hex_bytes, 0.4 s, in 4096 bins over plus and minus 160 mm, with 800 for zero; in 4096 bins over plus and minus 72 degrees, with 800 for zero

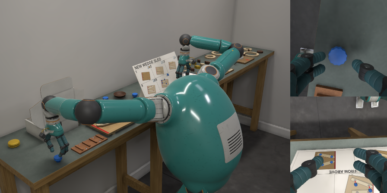R 236 697 1902, 0 100 0, -65 0 -76, 49, tips 0 -34 146, 12 32 147, -12 32 147. L -399 811 1254, 1 100 -1, -86 1 50, 43, tips 0 31 146, 12 -29 147, -12 -30 146. Base. Camera 865, 0 40 92, 100 0 0

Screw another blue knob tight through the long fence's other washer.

8008008008008008009C280080080080080080080080080080080191D800800800A84800800800800800800800800800800800800
